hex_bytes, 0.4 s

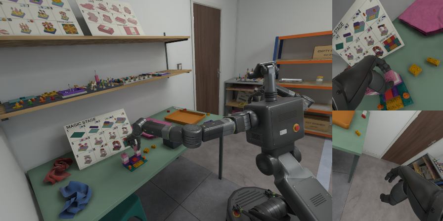R 742 515 1370, 0 100 0, -35 0 94, 44, tips 15 17 125, 24 76 125, 6 76 125, -10 40 66, -21 39 60. L -253 566 904, -1 100 1, 76 1 -66, 26, tips 15 -24 124, 24 -65 125, 6 -66 125, -10 -43 56, -22 -42 51. Base. Camera 648, -3 34 94, 100 9 0

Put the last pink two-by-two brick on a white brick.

80B8068008008008008AE8008008008008008008008008008008008008008008007F97F67DF800800800BA47DC95D86D81A73983D808766834800800800800800800800800800
